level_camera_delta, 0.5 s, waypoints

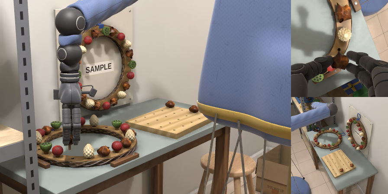R -238 450 1253, -2 100 -8, 27 -7 -96, 28, tips 0 -25 176, 15 25 178, -15 26 177. Base. Camera 546, 0 25 97, 100 0 0

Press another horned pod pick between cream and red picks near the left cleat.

R508527502500500500485t500515495i500487496m500488496 B500500500
